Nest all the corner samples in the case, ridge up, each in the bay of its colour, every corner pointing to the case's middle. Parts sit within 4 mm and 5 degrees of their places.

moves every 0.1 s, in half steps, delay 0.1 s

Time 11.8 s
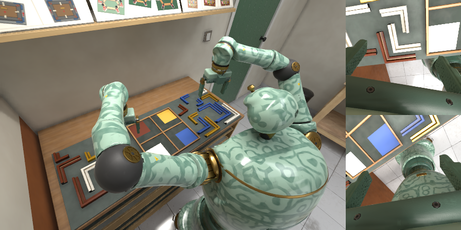C545 R557615404500600501596500528110e628575402 L459640358500600499596500528110e481576289

hold
B502501505
B506503517
L498500499 B511507533
R497500500 B516510548
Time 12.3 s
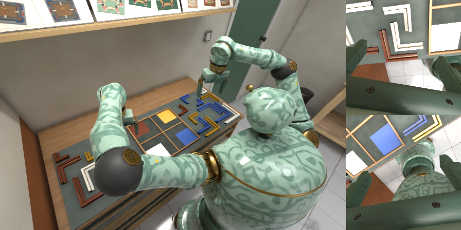C545 R551615404500600501595500532110e622575406 L455640353500600499595501532110e480576285

B520513559
B523514566
B523514567
B521514562
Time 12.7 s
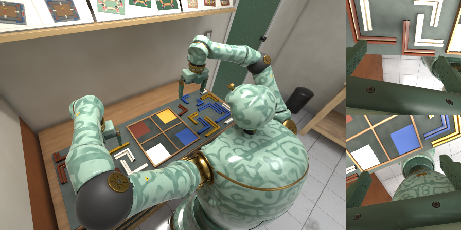C545 R526615401500600500587500549110e595575415 L441641333500600499587500549110e478576271

B519512554
B515509541
B509505525
hold
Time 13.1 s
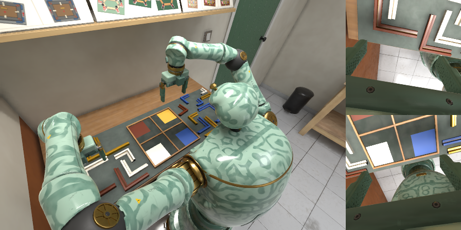C545 R509615396500600501580499559110e577575419 L433641318500600499580500560110e478576261

hold
hold
hold
hold
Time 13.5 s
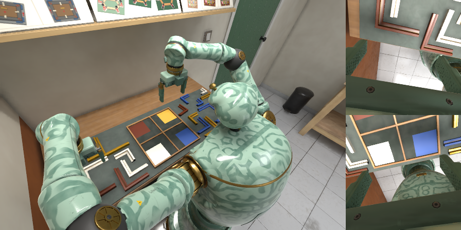C545 R509615396500600501580500560110e577575419 L434640318500600499580500560110e478576261

hold
hold
R506498508500504500460
R514502520500508500460
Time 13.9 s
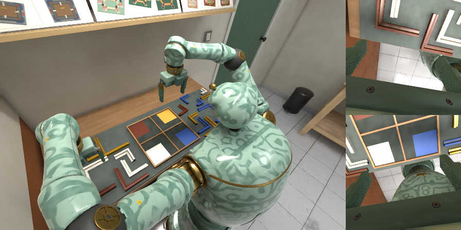C545 R510615396500600501581500559099e577575419 L434640318500600499580500560110e478576261

R530514545500518500460
R545528568500526500460
R555540587500534500465
R560548593500536500500
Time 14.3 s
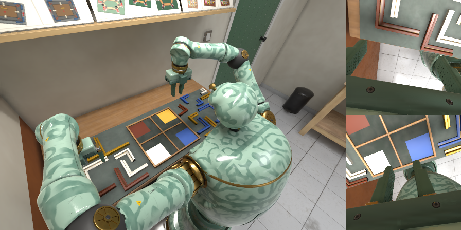C545 R518620409500600501590500544024e587578429 L434640318500600499580500560110e478576261

R563550596498538499500
R563550596500538500500
R563552596501538498500
R563552596501538498500
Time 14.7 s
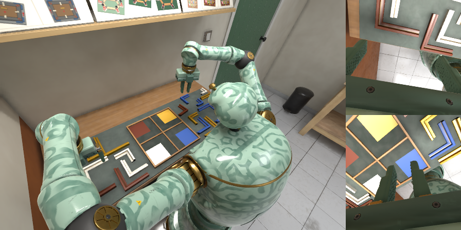C545 R529630427499600500598501521024e599584439 L434640318500600499580500560110e478576261

R563552596498538499500
R561554597500538500500
R561556597501538498500
R563556596501538498500
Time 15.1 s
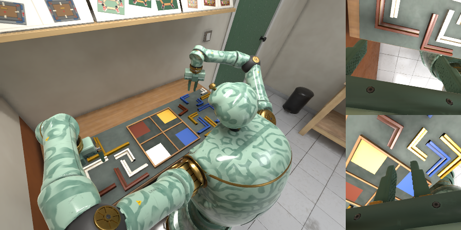C545 R542641448500600500600500492024e613592446 L434640318500600499580500560110e478576261

R561556595500538500500
R561558597500538500500
R563560599501538498500
R561560597501538498500
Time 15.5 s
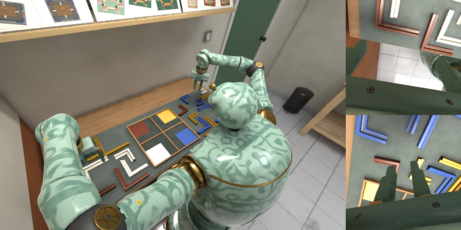C545 R555654469500600499594500465024e624601449 L434640318500600499580500560110e478576261

R560560596503538500500
R560560596503538500500
R561562597502538501500
R560562596502538501500
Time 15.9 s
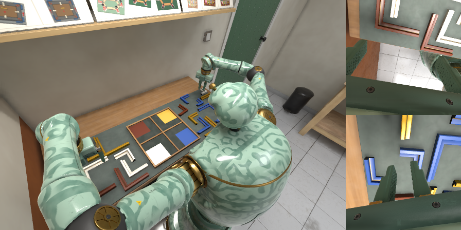C545 R570669492500600499578500438024e630611451 L434640318500600499580500560110e478576261

R555558589501536498500
R548552579501530498500
R534540556503520500500
R519528533503512500500
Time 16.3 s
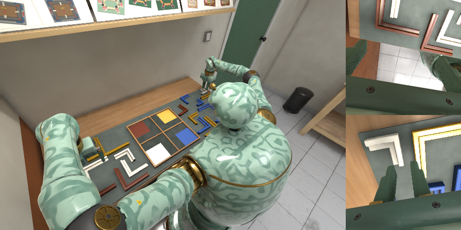C545 R579680507500600499563499423024e627617453 L434640318500600499580500560110e478576261

R505514515502506501500
R499502504502502501500
R497498500
hold
